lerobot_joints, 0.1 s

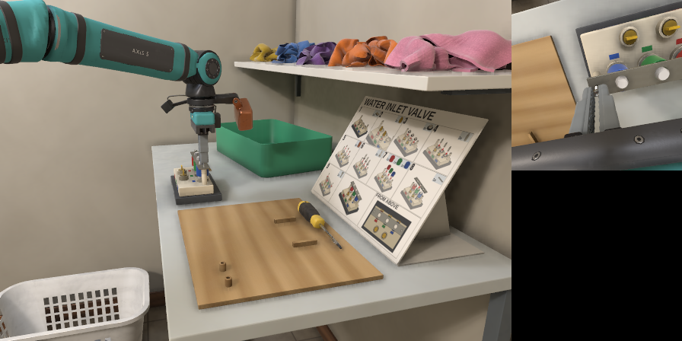R joints -17 14 87 0 79 36, 767 221 121, 0 0 -100, 32 95 0, 7. Camera 323 -680 376, 54 80 -28, 83 -56 -1
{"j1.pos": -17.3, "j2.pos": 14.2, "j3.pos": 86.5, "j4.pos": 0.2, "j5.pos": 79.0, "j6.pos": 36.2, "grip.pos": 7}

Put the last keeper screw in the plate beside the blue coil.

{"j1.pos": -17.3, "j2.pos": 14.2, "j3.pos": 86.7, "j4.pos": 0.2, "j5.pos": 78.8, "j6.pos": 36.2, "grip.pos": 0}
